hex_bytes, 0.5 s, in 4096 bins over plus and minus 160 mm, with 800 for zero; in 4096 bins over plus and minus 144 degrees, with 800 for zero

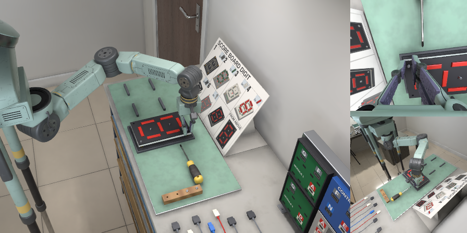R 53 1048 1087, 0 100 0, -98 0 -21, 15. Base. Camera 1115, 0 67 74, 100 0 0

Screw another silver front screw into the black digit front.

7D17B68017FE7FF483E07800800800
